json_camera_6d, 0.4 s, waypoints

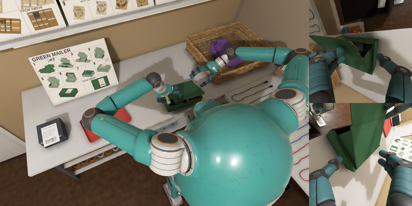R 260 -137 1080, -71 59 39, -69 -47 -55, 87, tips 0 -53 145, 12 51 146, -12 52 146. L 95 -27 991, 43 32 85, -86 43 27, 75, tips 0 47 145, 12 -46 146, -12 -46 147. Base. Camera 936, 2 -56 -83
{"right": {"position": [0.260, -0.137, 1.080], "rotation": [0.143, 0.655, -0.742, -0.694, -0.469, -0.547], "gripper": 0.087, "thumb": [0.000, -0.053, 0.145], "index": [0.012, 0.051, 0.146], "middle": [-0.012, 0.052, 0.146]}, "left": {"position": [0.095, -0.027, 0.991], "rotation": [0.277, 0.847, -0.454, -0.861, 0.428, 0.274], "gripper": 0.075, "thumb": [0.000, 0.047, 0.145], "index": [0.012, -0.046, 0.146], "middle": [-0.012, -0.046, 0.147]}, "base": [0.000, 0.000, 0.000]}

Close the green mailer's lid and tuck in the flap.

{"right": {"position": [0.227, -0.147, 1.078], "rotation": [0.336, 0.727, -0.599, -0.704, -0.229, -0.672], "gripper": 0.088, "thumb": [0.000, -0.053, 0.145], "index": [0.012, 0.052, 0.146], "middle": [-0.012, 0.052, 0.146]}, "left": {"position": [0.097, -0.008, 0.995], "rotation": [0.285, 0.839, -0.462, -0.946, 0.325, 0.007], "gripper": 0.074, "thumb": [0.000, 0.047, 0.145], "index": [0.012, -0.045, 0.147], "middle": [-0.012, -0.046, 0.147]}, "base": [0.000, 0.000, 0.000]}
